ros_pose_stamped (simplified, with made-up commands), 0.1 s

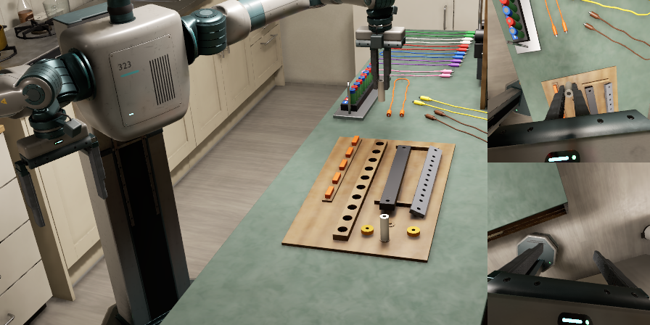R 456 -392 268, 0 0 -100, 0 -100 0, 128. L 388 600 181, 0 -1 -100, 89 45 0, 19. Base. Camera 1668 -799 960, -73 50 -47, 61 78 -11
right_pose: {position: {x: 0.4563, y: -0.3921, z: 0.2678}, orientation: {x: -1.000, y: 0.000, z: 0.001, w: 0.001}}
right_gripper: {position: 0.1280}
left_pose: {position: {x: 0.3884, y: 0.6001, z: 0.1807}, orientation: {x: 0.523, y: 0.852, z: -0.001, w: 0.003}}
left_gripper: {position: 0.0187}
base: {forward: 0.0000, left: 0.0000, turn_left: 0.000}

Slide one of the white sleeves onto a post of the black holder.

right_pose: {position: {x: 0.4563, y: -0.3924, z: 0.2678}, orientation: {x: -1.000, y: 0.000, z: 0.001, w: 0.000}}
left_pose: {position: {x: 0.3338, y: 0.6545, z: 0.1907}, orientation: {x: 0.522, y: 0.853, z: 0.000, w: 0.001}}
left_gripper: {position: 0.0000}
